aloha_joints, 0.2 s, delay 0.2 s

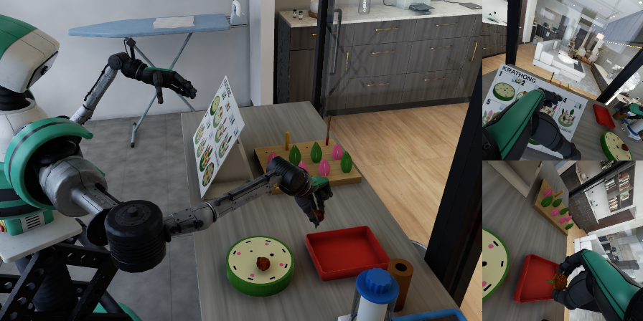R joints 99 95 -95 92 95 -45 -44, 493 -562 185, 22 -35 -91, 86 52 1, 24, tips 15 24 124, 24 64 125, 6 63 126, -10 42 59, -22 41 54. L joints 43 21 -17 115 61 -76 59, 499 7 326, -12 -85 -52, -99 13 2, 96, tips 15 12 123, 21 -106 124, 4 -106 125, -13 -107 122, -28 -104 102. Torso joints 261. Base. Camera -186 -1035 867, 57 62 -54, 73 -68 -3
[0.755, 0.372, -0.295, 2.009, 1.070, -1.332, 1.030, 1.00, 0.015, 0.012, 0.123, 0.021, -0.106, 0.124, 0.004, -0.106, 0.125, -0.013, -0.107, 0.122, -0.028, -0.104, 0.102, 1.727, 1.657, -1.652, 1.608, 1.663, -0.786, -0.776, 0.26, 0.015, 0.024, 0.124, 0.024, 0.064, 0.125, 0.006, 0.063, 0.126, -0.010, 0.042, 0.059, -0.022, 0.041, 0.054, 0.261, 0.000, 0.000, 0.000]

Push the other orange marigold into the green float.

[0.754, 0.372, -0.294, 2.012, 1.070, -1.333, 1.031, 1.00, 0.015, 0.012, 0.123, 0.021, -0.106, 0.124, 0.004, -0.106, 0.125, -0.013, -0.107, 0.122, -0.028, -0.104, 0.102, 1.727, 1.658, -1.649, 1.613, 1.652, -0.791, -0.770, 0.09, 0.016, 0.030, 0.123, 0.024, 0.058, 0.124, 0.006, 0.061, 0.125, -0.010, 0.042, 0.059, -0.022, 0.041, 0.054, 0.261, -0.006, 0.000, -0.026]
